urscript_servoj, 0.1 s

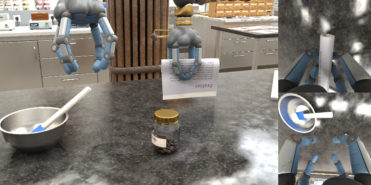R joints -20 96 98 72 97 73 75, 900 -419 1124, 31 1 -95, 59 78 20, 80, tips 0 -50 179, 50 0 179, 0 49 179, -50 0 179. L joints 22 81 -96 101 -108 83 -63, 659 -42 1002, 14 -3 -99, -81 -58 -10, 7, tips 0 13 177, 13 -1 176, 0 -13 176, -14 0 176. Torso joints 419. Camera 1628 -487 1291, -91 26 -32, 27 96 -1
servoj([-0.3497, 1.6672, 1.7089, 1.2515, 1.6977, 1.2788, 1.3058]) # right
rq_move(151) # right
set_thumb([0.000, -0.050, 0.179]) # right
set_index([0.050, 0.000, 0.179]) # right
set_middle([0.000, 0.049, 0.179]) # right
set_ring([-0.050, 0.000, 0.179]) # right
servoj([0.3761, 1.4162, -1.6781, 1.7698, -1.8857, 1.4478, -1.0962]) # left
rq_move(246) # left
set_thumb([0.000, 0.013, 0.177]) # left
set_index([0.013, -0.001, 0.176]) # left
set_middle([0.000, -0.013, 0.176]) # left
set_ring([-0.014, 0.000, 0.176]) # left
set_torso([0.419])

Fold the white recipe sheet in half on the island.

set_index([0.050, 0.000, 0.178]) # right
set_middle([0.000, 0.050, 0.179]) # right
servoj([0.4080, 1.4342, -1.7060, 1.8637, -2.0120, 1.4187, -1.0131]) # left
rq_move(250) # left
set_thumb([0.000, 0.012, 0.176]) # left
set_index([0.011, 0.000, 0.175]) # left
set_middle([0.000, -0.012, 0.175]) # left
set_ring([-0.013, 0.000, 0.176]) # left
